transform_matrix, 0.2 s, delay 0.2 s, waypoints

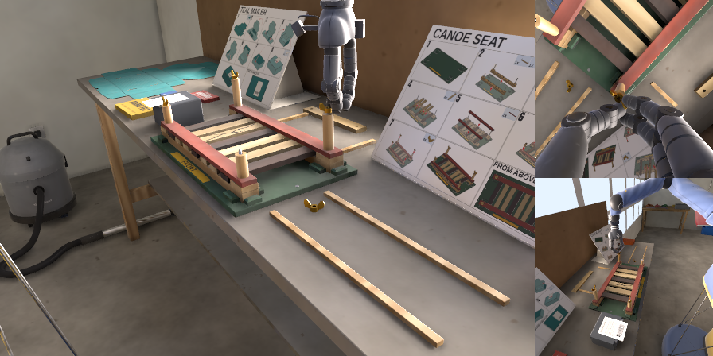R 802 -247 972, -1 0 -100, 79 62 -1, 0, tips 0 -8 175, 15 7 178, -15 3 175. Base. Camera 256 -958 1244, 42 80 -43, 86 -50 -8
matrix: -0.617 0.787 -0.006 0.802 0.787 0.618 0.000 -0.247 0.004 -0.005 -1.000 0.972; gripper: 0.000; thumb: 0.000 -0.008 0.175; index: 0.015 0.007 0.178; middle: -0.015 0.003 0.175
base: 0.000 0.000 0.000

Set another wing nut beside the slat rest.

matrix: -0.998 0.066 -0.005 0.802 0.066 0.998 -0.002 -0.232 0.005 -0.003 -1.000 0.973; thumb: 0.000 0.006 0.168; index: 0.015 -0.009 0.171; middle: -0.015 -0.004 0.172
